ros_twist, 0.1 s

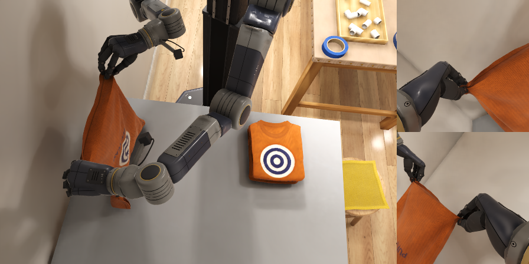R 407 -101 1190, 74 -30 -61, 56 -23 79, 0, tips 13 37 125, 21 51 126, 2 52 126, -12 48 122, -28 49 109. L 678 24 1185, 24 -52 -82, -34 75 -57, 0, tips 13 -38 124, 21 -49 125, 5 -49 125, -13 -47 121, -28 -49 109. Base. Camera 666 375 1890, -32 -22 -92, -53 85 -1

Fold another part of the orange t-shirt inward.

right_twist: {linear: {x: -0.026, y: 0.056, z: -0.046}, angular: {x: 0.06, y: 0.13, z: 0.07}}
right_gripper: {position: 0.000}
right_thumb: {thumb_x: 0.000, thumb_y: 0.000, thumb_z: 0.000}
right_index: {index_x: 0.000, index_y: 0.000, index_z: 0.000}
right_middle: {middle_x: 0.000, middle_y: 0.000, middle_z: 0.000}
right_ring: {ring_x: 0.000, ring_y: 0.000, ring_z: 0.000}
right_little: {little_x: 0.000, little_y: 0.000, little_z: 0.000}
left_twist: {linear: {x: -0.027, y: 0.058, z: -0.041}, angular: {x: 0.05, y: 0.04, z: 0.00}}
left_gripper: {position: 0.000}
left_thumb: {thumb_x: 0.000, thumb_y: 0.000, thumb_z: 0.000}
left_index: {index_x: 0.000, index_y: 0.000, index_z: 0.000}
left_middle: {middle_x: 0.000, middle_y: 0.000, middle_z: 0.000}
left_ring: {ring_x: 0.000, ring_y: 0.000, ring_z: 0.000}
left_little: {little_x: 0.000, little_y: 0.000, little_z: 0.000}
cmd_vel: {linear: {x: 0.000, y: 0.000}, angular: {z: 0.00}}
